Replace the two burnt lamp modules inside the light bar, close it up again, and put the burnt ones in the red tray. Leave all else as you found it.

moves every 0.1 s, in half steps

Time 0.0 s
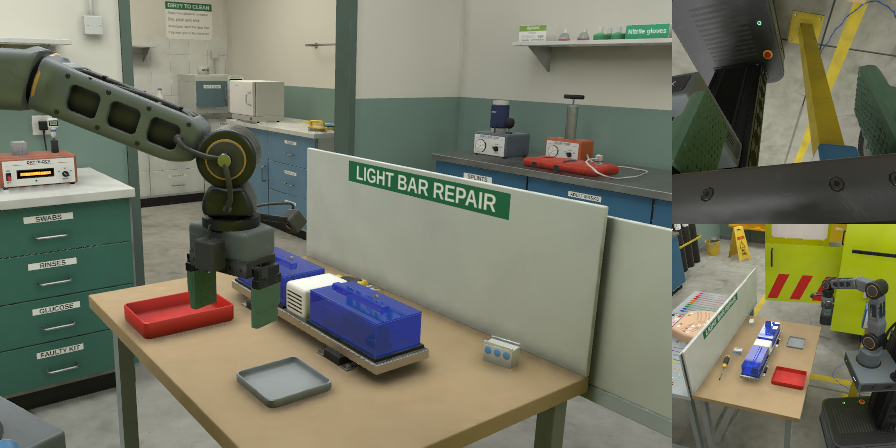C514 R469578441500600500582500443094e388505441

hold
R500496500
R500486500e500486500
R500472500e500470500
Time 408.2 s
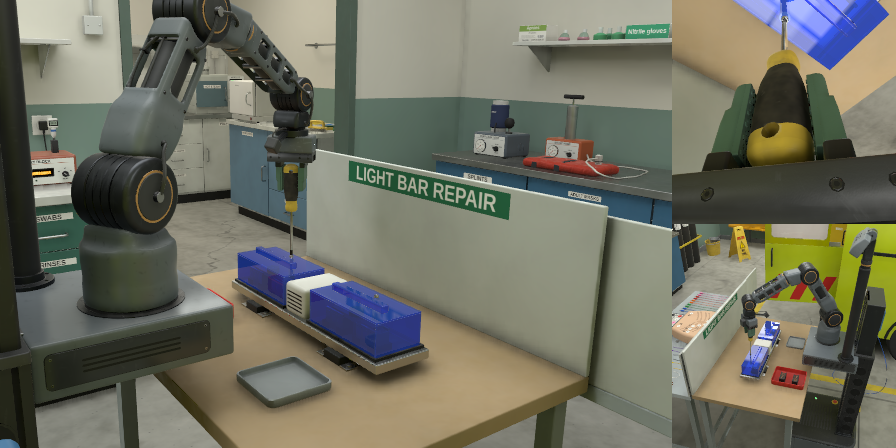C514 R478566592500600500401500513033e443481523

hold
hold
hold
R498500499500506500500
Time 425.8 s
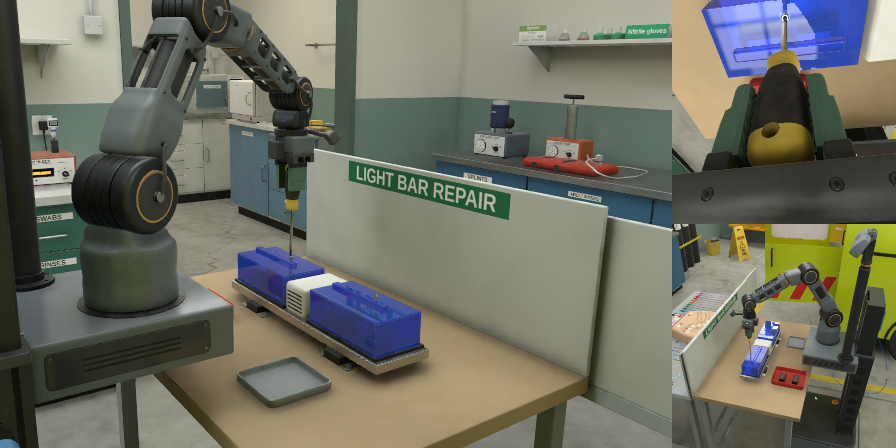C514 R478566592500600500571500430033e442481523

R501500498500382500500
R501500498500380500500
R498500499501380498500
R498500499501382498500
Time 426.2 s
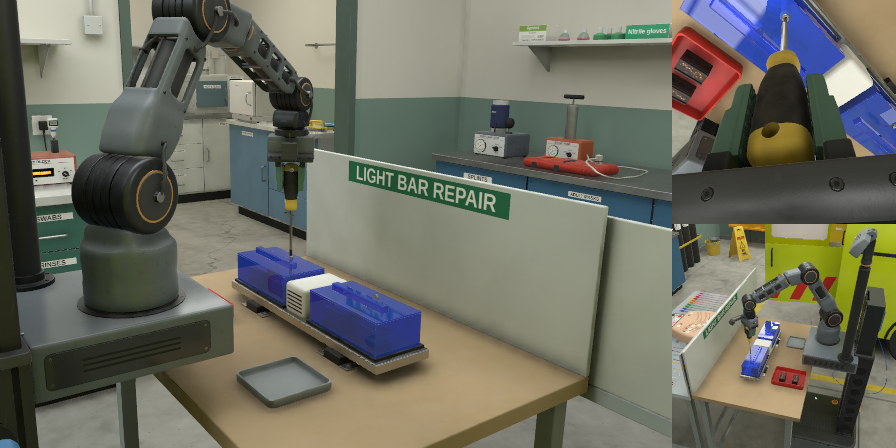C514 R478566592500600500600500510033e442481523

R501498498498382499500
R501498498498380499500
R500500500500380500500
R500500500503382499500
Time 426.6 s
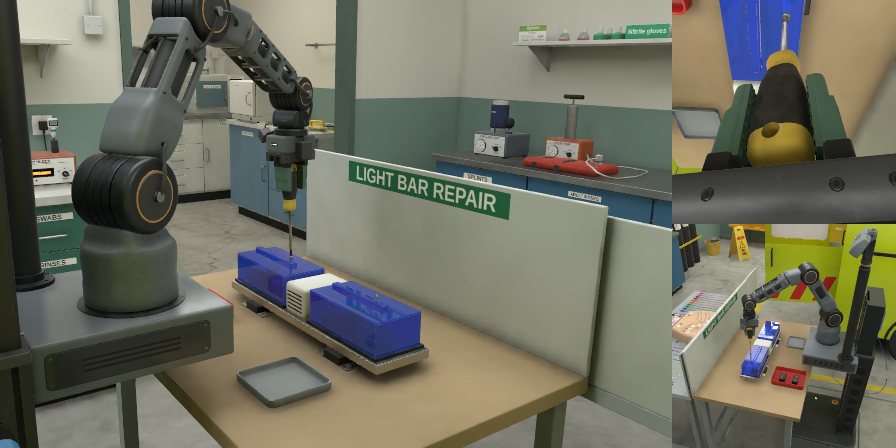C514 R478566592500600500556500583033e442481523

R502500501503390499500
R503504499500430500500
R501510498500482500500
R498508499500544500500
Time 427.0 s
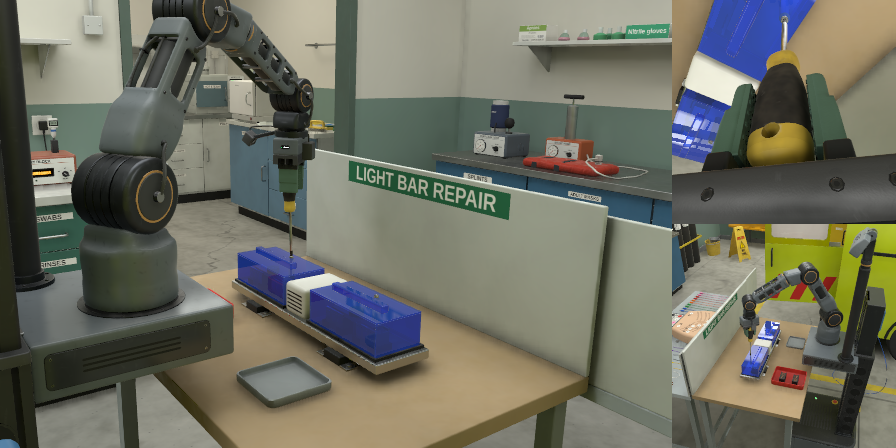C514 R478566592500600500520500598033e443481523

R498506499499592502500
R500506500499614502500
R500506500499618502500
R498506499499620502500
